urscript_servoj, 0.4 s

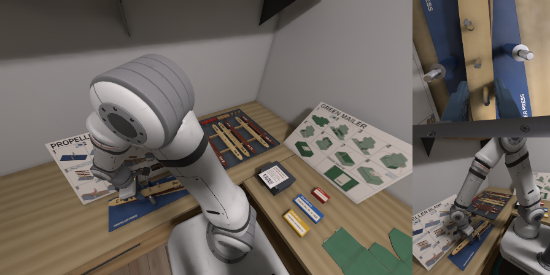R joints -47 19 125 -7 42 147, 340 277 65, -1 -12 -99, -100 8 0, 33. Torso joints 427. Base. Camera -2 117 660, 64 -28 -71, -40 -92 0
servoj([-0.8238, 0.3313, 2.1785, -0.1164, 0.7327, 2.5686])
rq_move(179)
set_torso([0.427])
set_base([0.000, 0.000, 0.0000])

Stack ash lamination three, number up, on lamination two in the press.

servoj([-0.8238, 0.3546, 2.1855, -0.1205, 0.7023, 2.5742])
rq_move(255)
